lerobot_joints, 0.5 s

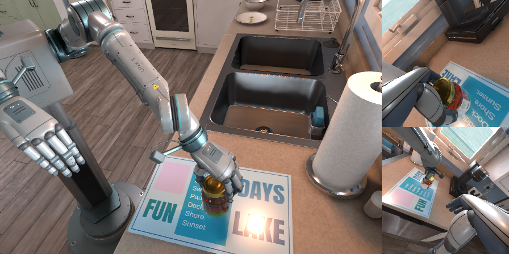R joints 142 28 58 104 87 63 -144, 536 0 242, 0 0 -100, 95 31 0, 93, tips 15 -10 122, 21 103 119, 4 105 123, -13 105 119, -28 101 98. L joints 122 1 0 58 -14 -36 44, 750 241 88, -1 0 -100, -94 -34 1, 59, tips 15 -12 123, 21 -87 123, 4 -84 123, -12 -79 120, -28 -80 106. Torso joints 833. Camera 984 18 608, -59 42 -69, 64 77 -8
{"right_j1.pos": 141.9, "right_j2.pos": 27.8, "right_j3.pos": 57.8, "right_j4.pos": 103.7, "right_j5.pos": 87.3, "right_j6.pos": 62.6, "right_j7.pos": -144.5, "right_grip.pos": 100, "right_thumb_x.pos": 14.8, "right_thumb_y.pos": -9.7, "right_thumb_z.pos": 122.0, "right_index_x.pos": 21.3, "right_index_y.pos": 103.4, "right_index_z.pos": 119.1, "right_middle_x.pos": 3.9, "right_middle_y.pos": 105.1, "right_middle_z.pos": 122.9, "right_ring_x.pos": -12.6, "right_ring_y.pos": 105.4, "right_ring_z.pos": 119.5, "right_little_x.pos": -28.4, "right_little_y.pos": 101.5, "right_little_z.pos": 98.4, "left_j1.pos": 121.8, "left_j2.pos": 1.4, "left_j3.pos": 0.1, "left_j4.pos": 57.6, "left_j5.pos": -13.8, "left_j6.pos": -36.0, "left_j7.pos": 43.9, "left_grip.pos": 64, "left_thumb_x.pos": 14.9, "left_thumb_y.pos": -11.6, "left_thumb_z.pos": 122.8, "left_index_x.pos": 21.3, "left_index_y.pos": -87.4, "left_index_z.pos": 122.8, "left_middle_x.pos": 3.9, "left_middle_y.pos": -84.0, "left_middle_z.pos": 122.7, "left_ring_x.pos": -12.4, "left_ring_y.pos": -78.9, "left_ring_z.pos": 119.7, "left_little_x.pos": -27.9, "left_little_y.pos": -80.1, "left_little_z.pos": 106.3, "t1.pos": 832.6}

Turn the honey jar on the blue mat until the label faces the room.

{"right_j1.pos": 142.1, "right_j2.pos": 27.9, "right_j3.pos": 57.8, "right_j4.pos": 104.0, "right_j5.pos": 87.2, "right_j6.pos": 62.5, "right_j7.pos": -144.3, "right_grip.pos": 100, "right_thumb_x.pos": 14.8, "right_thumb_y.pos": -9.7, "right_thumb_z.pos": 122.0, "right_index_x.pos": 21.3, "right_index_y.pos": 103.4, "right_index_z.pos": 119.1, "right_middle_x.pos": 3.9, "right_middle_y.pos": 105.1, "right_middle_z.pos": 122.9, "right_ring_x.pos": -12.6, "right_ring_y.pos": 105.3, "right_ring_z.pos": 119.5, "right_little_x.pos": -28.4, "right_little_y.pos": 101.5, "right_little_z.pos": 98.4, "left_j1.pos": 108.9, "left_j2.pos": -10.1, "left_j3.pos": -15.1, "left_j4.pos": 34.5, "left_j5.pos": 0.7, "left_j6.pos": -70.7, "left_j7.pos": 92.8, "left_grip.pos": 48, "left_thumb_x.pos": 19.0, "left_thumb_y.pos": -53.1, "left_thumb_z.pos": 108.5, "left_index_x.pos": 20.2, "left_index_y.pos": -60.9, "left_index_z.pos": 121.1, "left_middle_x.pos": 4.6, "left_middle_y.pos": -68.6, "left_middle_z.pos": 119.6, "left_ring_x.pos": -12.5, "left_ring_y.pos": -78.7, "left_ring_z.pos": 119.7, "left_little_x.pos": -28.0, "left_little_y.pos": -80.1, "left_little_z.pos": 106.3, "t1.pos": 832.8}
